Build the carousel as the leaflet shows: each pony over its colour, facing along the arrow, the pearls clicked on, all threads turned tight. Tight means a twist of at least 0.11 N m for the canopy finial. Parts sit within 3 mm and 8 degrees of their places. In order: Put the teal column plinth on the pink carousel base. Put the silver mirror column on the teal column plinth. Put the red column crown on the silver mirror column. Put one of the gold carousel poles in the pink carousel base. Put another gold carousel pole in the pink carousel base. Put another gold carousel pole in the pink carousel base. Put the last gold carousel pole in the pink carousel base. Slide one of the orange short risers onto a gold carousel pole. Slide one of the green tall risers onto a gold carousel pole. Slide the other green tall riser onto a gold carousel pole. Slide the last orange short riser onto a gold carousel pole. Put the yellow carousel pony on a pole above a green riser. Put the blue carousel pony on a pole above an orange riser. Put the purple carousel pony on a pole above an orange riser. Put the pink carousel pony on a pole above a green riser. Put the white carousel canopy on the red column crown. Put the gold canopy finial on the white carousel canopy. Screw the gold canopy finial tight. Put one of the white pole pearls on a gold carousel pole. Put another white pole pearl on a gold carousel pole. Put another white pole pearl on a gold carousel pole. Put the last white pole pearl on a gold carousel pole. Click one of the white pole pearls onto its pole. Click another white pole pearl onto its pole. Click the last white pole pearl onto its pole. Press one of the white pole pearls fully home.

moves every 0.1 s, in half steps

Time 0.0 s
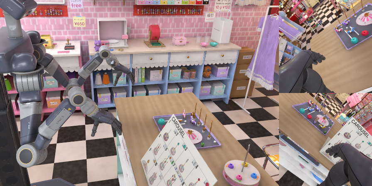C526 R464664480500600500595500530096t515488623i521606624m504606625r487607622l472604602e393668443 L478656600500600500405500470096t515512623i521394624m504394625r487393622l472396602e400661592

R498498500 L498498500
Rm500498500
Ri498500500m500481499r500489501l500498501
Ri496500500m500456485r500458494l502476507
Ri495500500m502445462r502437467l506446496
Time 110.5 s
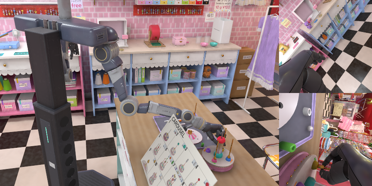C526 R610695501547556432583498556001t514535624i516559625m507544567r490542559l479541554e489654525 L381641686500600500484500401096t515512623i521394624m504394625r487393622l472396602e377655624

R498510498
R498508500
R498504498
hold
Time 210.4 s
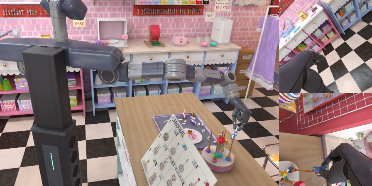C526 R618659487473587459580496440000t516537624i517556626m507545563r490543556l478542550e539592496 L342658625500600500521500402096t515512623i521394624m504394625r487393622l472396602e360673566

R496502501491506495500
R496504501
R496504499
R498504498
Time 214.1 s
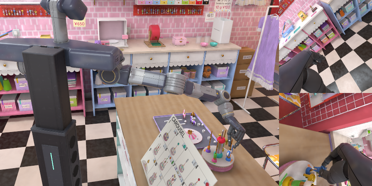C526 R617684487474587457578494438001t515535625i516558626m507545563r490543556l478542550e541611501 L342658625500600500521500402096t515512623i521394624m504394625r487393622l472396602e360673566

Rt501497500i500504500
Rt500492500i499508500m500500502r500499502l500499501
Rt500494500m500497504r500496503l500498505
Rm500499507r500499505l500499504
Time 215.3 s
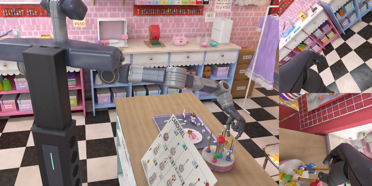C526 R615670492476587456581493442012t515528625i516566626m506544574r490540566l479539560e540602496 L342658625500600500521500402096t515512623i521394624m504394625r487393622l472396602e360673566

R468436561500482500500m500500501e490436485
R462446572502480502500
R457456583502478502500
R456466587502476502500
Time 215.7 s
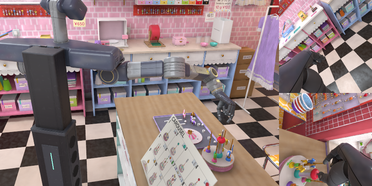C526 R607659509483587453590494456012t515528625i516566626m506544574r490540566l479539560e537589494 L342658625500600500521500402096t515512623i521394624m504394625r487393622l472396602e360673566

R454476589502476502500e498468514
R454482591500476502500e499472522
R454488591500474502500e505496520
R454492591502474502500e508514515
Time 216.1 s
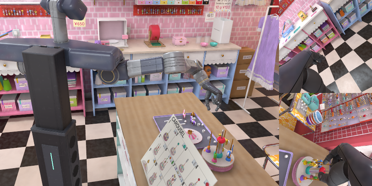C526 R598656529492587451597495474012t515528625i516566626m506544574r490540566l479539560e537585497 L342658625500600500521500402096t515512623i521394624m504394625r487393622l472396602e360673566

R454494589502474502500e507504523
R453498592502474502500
R453500592500476502500
R453502592500474502500
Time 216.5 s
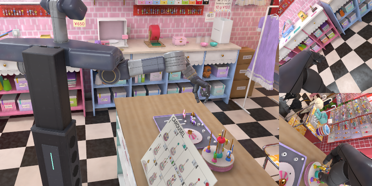C526 R588656550500587451600496494012t515528625i516566626m506544574r490540566l479539560e539585504 L342658625500600500521500402096t515512623i521394624m504394625r487393622l472396602e360673566

R454504591502474502500e507502549
R454506589502474502500e506502554
R454508589500474502500e506508556
R454510591500474500500e505512560
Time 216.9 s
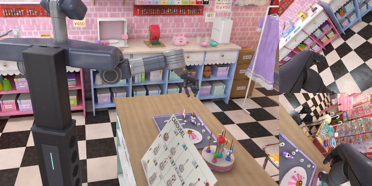C526 R578658571509587452599497514012t515528625i516566626m506544574r490540566l479539560e540586515 L342658625500600500521500402096t515512623i521394624m504394625r487393622l472396602e360673566

R454512591502474500500e501512563
R454512589502476502500
R454514587500476502500
R454516587500474502500
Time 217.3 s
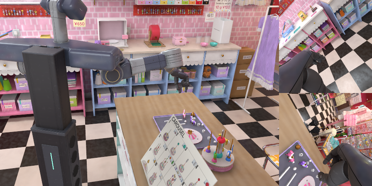C526 R568661591517588455594498533012t515528625i516566626m506544574r490540566l479539560e540590529 L342658625500600500521500402096t515512623i521394624m504394625r487393622l472396602e360673566

R456518589502474502500e489516564
R456520589502474502500e485518567
R454520587500474500500e481520567
R454522587500474500500e477522568
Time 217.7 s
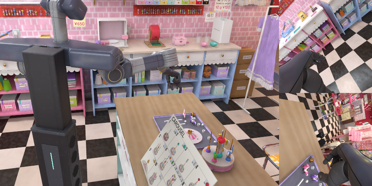C526 R559666611525588459586499551012t515528625i516566626m506544574r490540566l479539560e537594543 L342658625500600500521500402096t515512623i521394624m504394625r487393622l472396602e360673566

R457524583502476502500e477524562
R461526578502478502500
R466526570500480500500
R470526559500482500500
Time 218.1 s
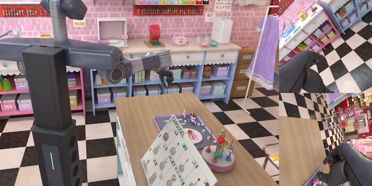C526 R551672629531588463576500564012t515528625i516566626m506544574r490540566l479539560e531600555 L341658625500600500521500402096t515512623i521394624m504394625r487393622l472396602e360673566

R476524546502486500500
R480526533502490500500
R489520520502494500500
R495508507
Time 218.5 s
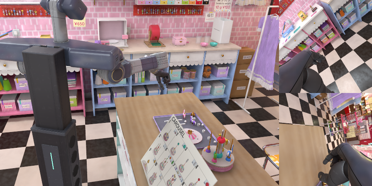C526 R548677636533588466572500569012t515528625i516566626m506544574r490540566l479539560e528604561 L341658625500600500521500402096t515512623i521394624m504394625r487393622l472396602e360673566

R498500498500498502500
hold
hold
R500498498 B500500496
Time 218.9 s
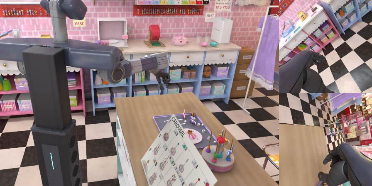C526 R548677636532588466572500570012t515528625i516566626m506544574r490540566l479539560e528604561 L342658625500600500521500402096t515512623i521394624m504394625r487393622l472396602e360673566

B501500484
B502500467
B502500452
B502500442
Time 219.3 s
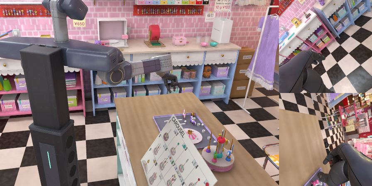C526 R562677620529588463579500561012t515528625i516566626m506544574r490540566l479539560e532604551 L356658634501600500509499400096t515512623i521394624m504394625r487393622l472396602e366673571

B503500437
B503499436
B503499439
B502500448
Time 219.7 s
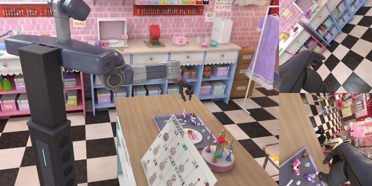C526 R581677590521588458589500545012t515528625i516566626m506544574r490540566l479539560e539604527 L382658643500600500490500401096t515512623i521394624m504394625r487393622l472396602e380673580

B501500461
R496496499500500498500 B501500478
hold
R496498501
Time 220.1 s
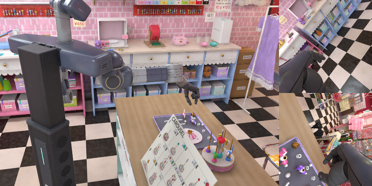C526 R586677581519588457592500540012t515528625i516566626m506544574r490540566l479539560e540604518 L389658645500600500484500401096t515512623i521394624m504394625r487393622l472396602e386673583

hold
hold
hold
R499520496
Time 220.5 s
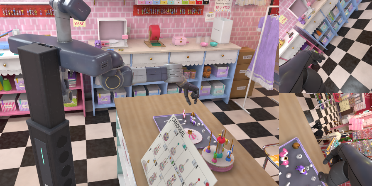C526 R586678581519588457592500540012t515528625i516566626m506544574r490540566l479539560e540604518 L389658645500600500484500401096t515512623i521394624m504394625r487393622l472396602e386673582

R499542496
R501556496
R501558496500502500500
R499552496e492528515
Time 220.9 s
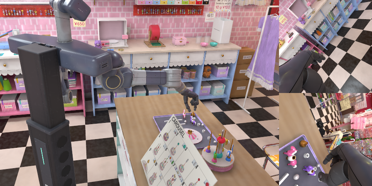C526 R586690580518588456592500539012t515528625i516566626m506544574r490540566l479539560e539612520 L389658645500600499484500401096t515512623i521394624m504394625r487393622l472396602e386673582

R499540496
R500520498
hold
hold
hold
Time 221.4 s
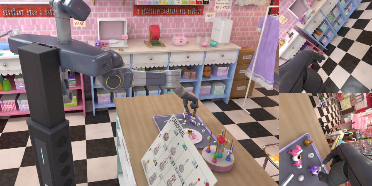C526 R586695580518588457592500539012t515528625i516566626m506544574r490540566l479539560e539614521 L389658645500600500484500401096t515512623i521394624m504394625r487393622l472396602e386673583

R498510500
R498522500
R498524498
R497520496
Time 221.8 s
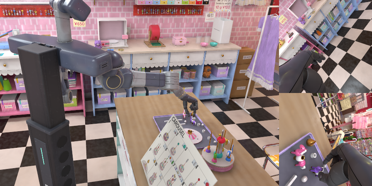C526 R586698580518588456592500539012t515528625i516566626m506544574r490540566l479539560e538617522 L389658645500600500484500401096t515512623i521394624m504394625r487393622l472396602e386673583

R498514498
R500508498
R498504498
hold
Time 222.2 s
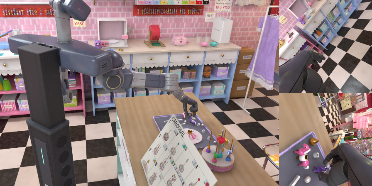C526 R586701580518588457592500539012t515528625i516566626m506544574r490540566l479539560e537619523 L389658645500600500484500401096t515512623i521394624m504394625r487393622l472396602e386673583

R498498500
hold
Rt500505500i500494500
Ri500493500
Rt499505500i500492500
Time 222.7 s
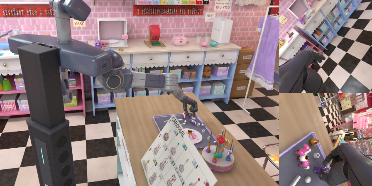C526 R586701580518588457592500539006t516532625i516562626m506544574r490540566l479539560e537619523 L389658645500600500484500401096t515512623i521394624m504394625r487393622l472396602e386673583

Rt500505500i501492500
Rt500505500i501492500
Rt500505500i501493499
Rt500503499i501494498
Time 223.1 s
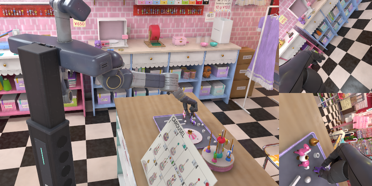C526 R586701580518588457592500539000t515535625i516555627m506544574r490540566l479539560e537619523 L389658645500600500484500401096t515512623i521394624m504394625r487393622l472396602e386673583

Rt501509497i502491497m500500498r500500498l500501498
R500496498t501513495i502489496m500500497r500500497l501500497
R498480498i501492497m500500497l501501497
R497458496t502513496m500500497r500500497l501501497
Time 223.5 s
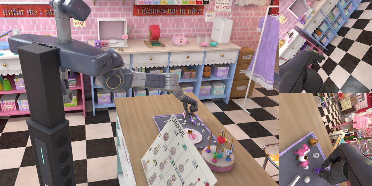C526 R586699581518588457592500539000t514533625i517552626m506544572r490540563l479539557e538618522 L389658645500600499484500401096t515512623i521394624m504394625r487393622l472396602e386673583

R499440494500498500500i501494497m500500497r500500497e510458488
R499424490500496500500
R497412480500488500500m500500497r500500497l500500498
R497406468500480500500
